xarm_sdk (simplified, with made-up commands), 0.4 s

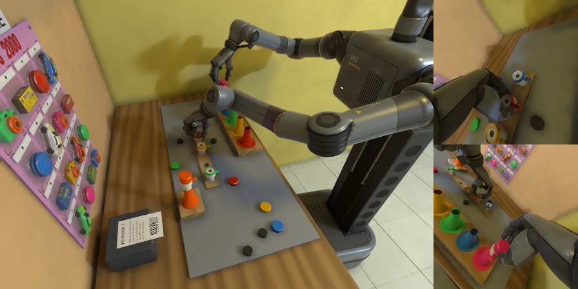R 531 -368 165, 0 1 -100, 94 35 1, 32, tips 16 21 124, 26 70 124, 6 69 125, -14 43 56. L 678 -119 59, 0 0 -100, -86 52 0, 26, tips 17 -25 124, 25 -68 125, 6 -68 125, -13 -40 66. Base. Camera 702 615 626, -10 -75 -65, -99 16 -3
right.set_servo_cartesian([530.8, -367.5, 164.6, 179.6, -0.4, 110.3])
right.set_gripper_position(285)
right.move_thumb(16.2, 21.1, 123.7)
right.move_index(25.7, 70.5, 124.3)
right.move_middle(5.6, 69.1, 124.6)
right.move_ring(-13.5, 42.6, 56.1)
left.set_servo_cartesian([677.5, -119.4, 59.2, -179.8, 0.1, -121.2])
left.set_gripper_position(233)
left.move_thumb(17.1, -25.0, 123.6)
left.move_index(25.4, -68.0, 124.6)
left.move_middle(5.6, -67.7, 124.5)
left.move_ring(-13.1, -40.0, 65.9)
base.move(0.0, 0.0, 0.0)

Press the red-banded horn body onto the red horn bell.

right.set_servo_cartesian([531.0, -367.0, 170.1, 179.6, -0.4, 110.3])
right.set_gripper_position(373)
right.move_thumb(17.2, 17.3, 123.8)
right.move_index(26.6, 75.4, 124.3)
right.move_middle(5.6, 75.5, 124.7)
right.move_ring(-13.4, 39.9, 64.7)
left.set_servo_cartesian([677.6, -119.5, 59.5, -179.8, 0.1, -121.2])
left.set_gripper_position(85)
left.move_thumb(21.9, -64.9, 105.9)
left.move_index(23.4, -46.5, 117.1)
left.move_middle(5.6, -47.2, 115.4)
left.move_ring(-13.1, -40.0, 61.7)
